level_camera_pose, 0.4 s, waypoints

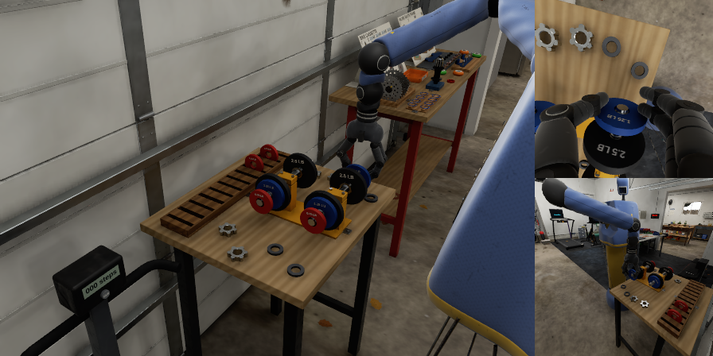R 299 713 1273, 0 100 0, 90 0 -43, 50, tips 0 -37 177, 15 35 178, -15 35 178. Base. Camera 831, 0 50 86, 100 -1 0
R575678568500600500590500457050t500500500i500500500m500500500 B500500500

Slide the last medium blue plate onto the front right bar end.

R570679561500600500591500458050
